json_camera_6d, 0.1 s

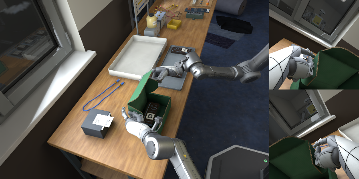R 88 -17 972, -53 83 -17, -77 -39 51, 0, tips 27 85 102, 31 118 131, 5 43 70, -11 41 63. L 18 103 869, 20 -39 90, 98 3 -20, 0, tips 27 -86 102, 31 -119 131, 5 -43 70, -11 -41 64. Base. Camera 1644, -12 -69 -71
{"right": {"position": [0.088, -0.017, 0.972], "rotation": [-0.360, -0.400, -0.843, -0.769, -0.385, 0.511], "gripper": 0.000, "thumb": [0.027, 0.085, 0.102], "index": [0.031, 0.118, 0.131], "middle": [0.005, 0.043, 0.070], "ring": [-0.011, 0.041, 0.063]}, "left": {"position": [0.018, 0.103, 0.869], "rotation": [-0.049, -0.921, -0.388, 0.980, 0.032, -0.199], "gripper": 0.000, "thumb": [0.027, -0.086, 0.102], "index": [0.031, -0.119, 0.131], "middle": [0.005, -0.043, 0.070], "ring": [-0.011, -0.041, 0.064]}, "base": [0.000, 0.000, 0.000]}

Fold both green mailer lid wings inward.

{"right": {"position": [0.085, -0.005, 0.966], "rotation": [-0.355, -0.400, -0.845, -0.769, -0.388, 0.507], "gripper": 0.000, "thumb": [0.027, 0.083, 0.104], "index": [0.031, 0.118, 0.131], "middle": [0.006, 0.043, 0.070], "ring": [-0.010, 0.041, 0.064]}, "left": {"position": [0.026, 0.096, 0.878], "rotation": [-0.042, -0.919, -0.393, 0.980, 0.038, -0.193], "gripper": 0.000, "thumb": [0.027, -0.084, 0.103], "index": [0.031, -0.120, 0.130], "middle": [0.006, -0.043, 0.069], "ring": [-0.010, -0.041, 0.063]}, "base": [0.000, 0.000, 0.000]}
